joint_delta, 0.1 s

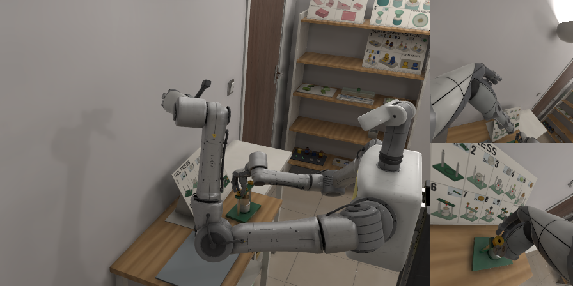R joints 22 39 -24 102 10 -89 66, 646 -402 155, 0 -1 -100, 80 -60 0, 25, tips 15 29 134, 26 70 136, 7 70 135, -11 45 61. L joints 71 35 3 105 74 -87 73, 650 110 768, -4 -89 -45, -98 13 -16, 104, tips 9 10 133, 25 -112 135, 7 -113 135, -11 -113 131. Torso joints 856. Base. Camera 102 1242 1252, 34 -83 -44, -92 -39 3

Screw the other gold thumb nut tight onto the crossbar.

R473592497526672682267507t499496500i500505500m500504500r500500500 L499499499498499501498500 B500500500
